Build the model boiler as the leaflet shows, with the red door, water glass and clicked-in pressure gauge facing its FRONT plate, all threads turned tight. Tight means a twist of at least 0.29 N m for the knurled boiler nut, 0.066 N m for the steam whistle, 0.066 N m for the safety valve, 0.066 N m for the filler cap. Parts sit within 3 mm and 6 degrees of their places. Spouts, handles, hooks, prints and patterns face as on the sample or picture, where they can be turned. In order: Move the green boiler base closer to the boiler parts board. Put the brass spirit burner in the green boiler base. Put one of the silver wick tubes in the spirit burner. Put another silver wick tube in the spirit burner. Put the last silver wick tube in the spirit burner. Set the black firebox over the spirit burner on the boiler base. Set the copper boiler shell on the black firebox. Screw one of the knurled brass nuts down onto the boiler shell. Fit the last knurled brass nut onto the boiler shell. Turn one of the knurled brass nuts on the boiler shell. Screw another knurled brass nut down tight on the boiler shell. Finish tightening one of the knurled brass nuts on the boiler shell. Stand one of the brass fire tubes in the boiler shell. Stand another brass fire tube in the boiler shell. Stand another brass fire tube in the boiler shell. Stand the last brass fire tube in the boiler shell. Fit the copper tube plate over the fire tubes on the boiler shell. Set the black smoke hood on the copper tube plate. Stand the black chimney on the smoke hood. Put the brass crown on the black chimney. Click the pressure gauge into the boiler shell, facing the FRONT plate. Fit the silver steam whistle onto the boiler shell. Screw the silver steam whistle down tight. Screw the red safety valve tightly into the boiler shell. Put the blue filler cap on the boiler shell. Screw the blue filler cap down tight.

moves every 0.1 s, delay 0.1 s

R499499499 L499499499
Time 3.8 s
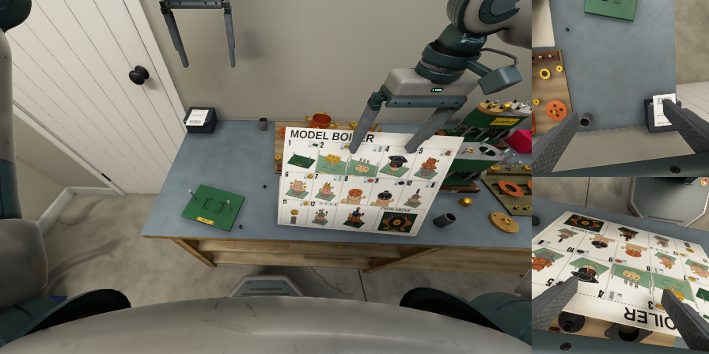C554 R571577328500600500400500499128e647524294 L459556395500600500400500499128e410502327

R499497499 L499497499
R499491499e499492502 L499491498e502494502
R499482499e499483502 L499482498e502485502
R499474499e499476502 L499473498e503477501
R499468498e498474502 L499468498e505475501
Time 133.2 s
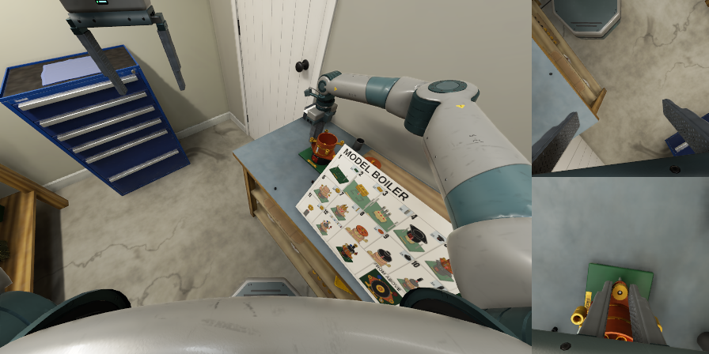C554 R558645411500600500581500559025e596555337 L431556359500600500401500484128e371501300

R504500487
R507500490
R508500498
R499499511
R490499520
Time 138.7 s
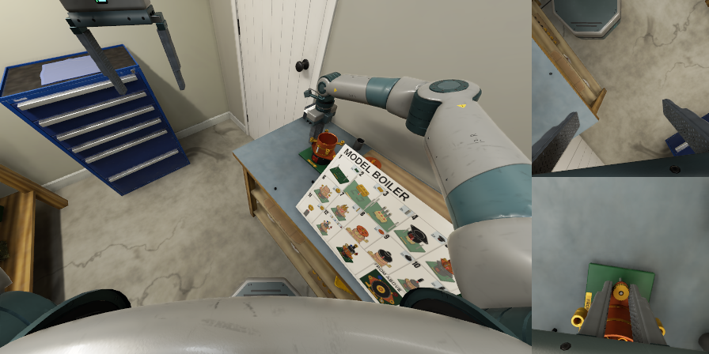C554 R558645411500600500581500559025e596555336 L431556359500600500401500484128e371501300

R504498497
R502499503
R496499513
R488500520
R489499518
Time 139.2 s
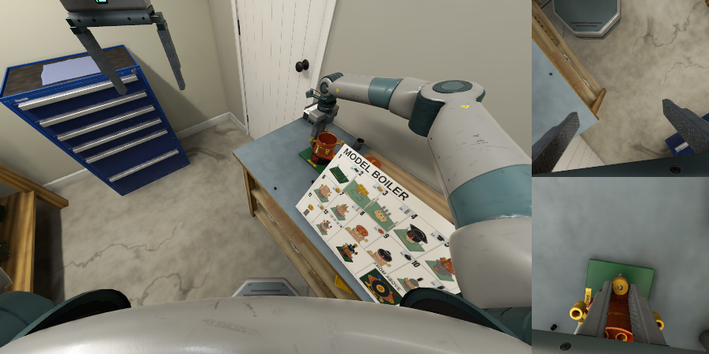C554 R560645410500600500581500559025e598555337 L431556359500600500401500484128e371501300

R494499509
R497499501
R498499495
R503499487
R510498481500499500500
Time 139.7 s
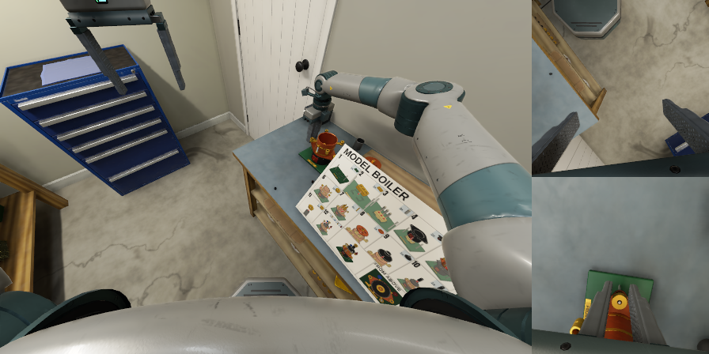C554 R556645414500600500581500559025e591556338 L431556359500600500401500484128e371501300

R509498486500492500500
R504497496500482500500
R500497502500466500500
R499498502499457500500
R499500500500466500500
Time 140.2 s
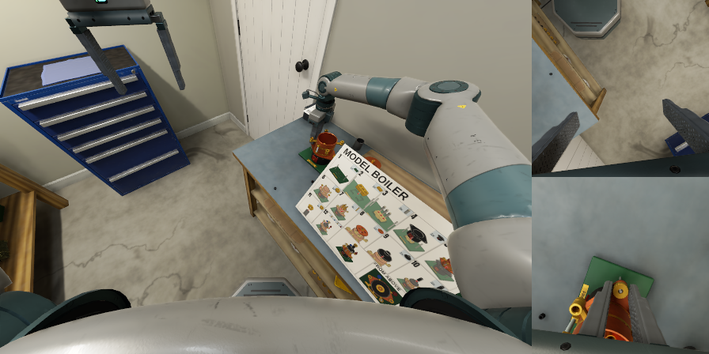C554 R558645411500600500561500579025e596555337 L431556359500600500401500484128e371501300

R500499499500483500500
hold
R501498499500499500475
hold
hold
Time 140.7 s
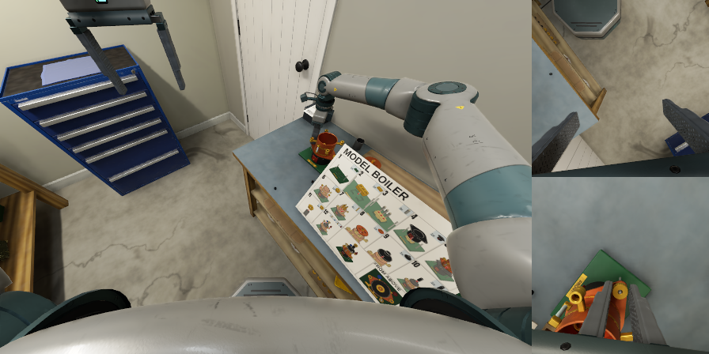C554 R558645411500600500541500591021e596556337 L431556359500600500401500484128e371501300

R500499499
R500500499
R500504499
R500507499500504500500
R500508499500519500500
R500508499500537500500e493502502
R500508499500549500500
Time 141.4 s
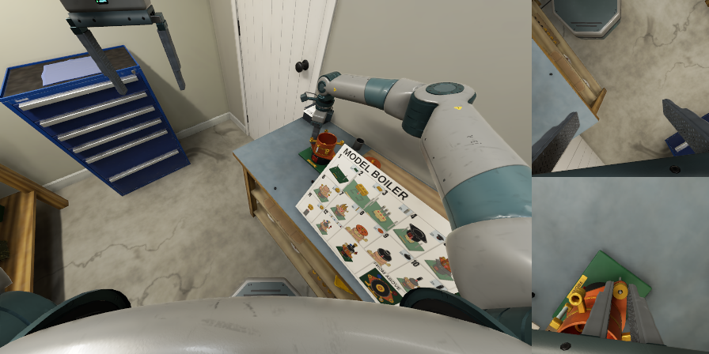C554 R558645412500600500548500588021e595556338 L431556359500600500401500484128e371501301

R500508499500554500500
R500508499500555500500
R500508499500552500500
R500508499500536500500
hold
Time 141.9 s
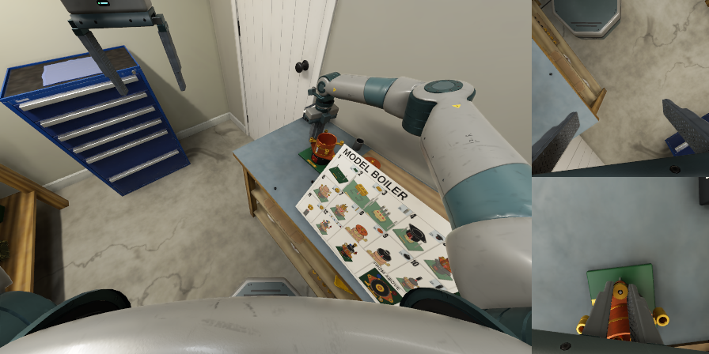C554 R558645412500600500596500527021e594555338 L431556360500600500401500484128e371502301

hold
hold
hold
R500503499
R500499499500501500510
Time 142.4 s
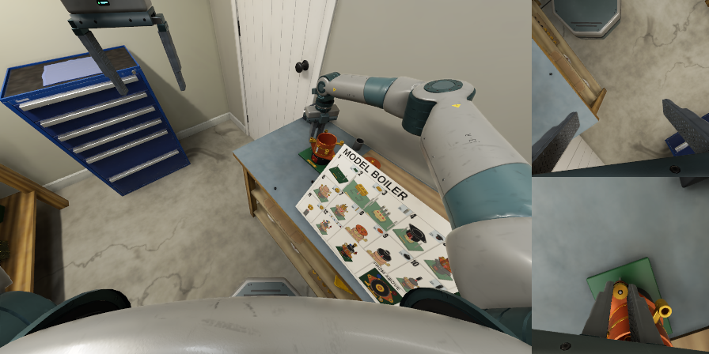C554 R558645412500600500599500512021e594555338 L431556360500600500401500484128e371502301

R500499499500501500504
R501498498501498500500
R501497497501482500500
R501497497500465501500
R500498498500454500500
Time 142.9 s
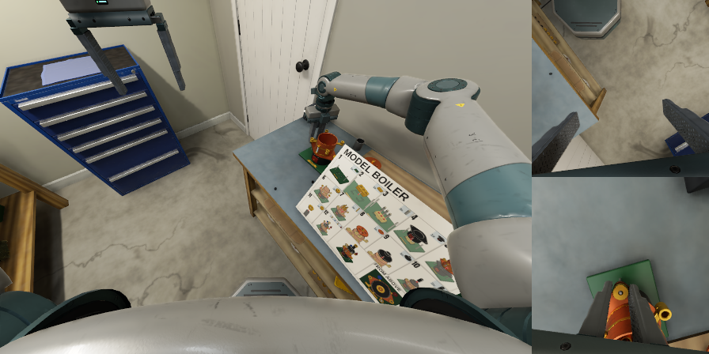C554 R558645411500600500597500524025e595554337 L431556359500600500401500484128e371501300

R500500499500450500500
R500500500500449500500
R501499499500451500500
R500498499500467500500
R500498498500484500500
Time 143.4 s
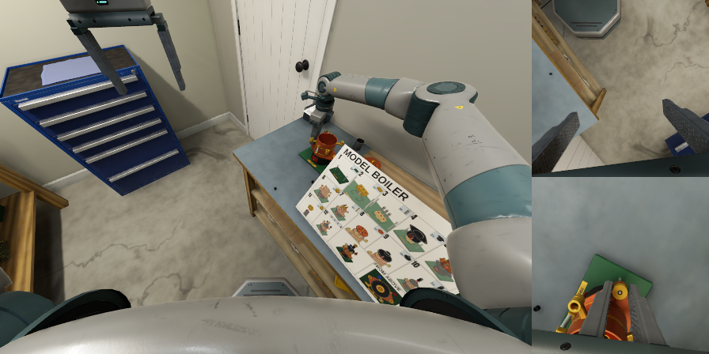C554 R558645411500600500553500585025e595556337 L431556359500600500401500484128e371501300

hold
R500499499500499500475
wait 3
R501500499
R501504499
R501508499500503500500
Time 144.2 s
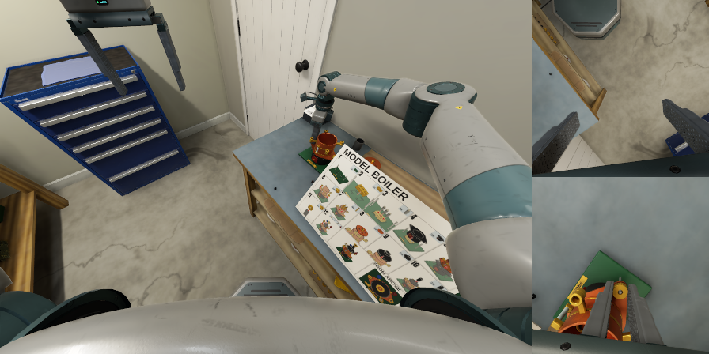C554 R558645412500600500546500589021e595556337 L431556359500600500401500484128e371501300

R501508499500518500500
R501508499500535500500
R501509499500546500500
R501508499500549500500e496500500
R500508499500550500500
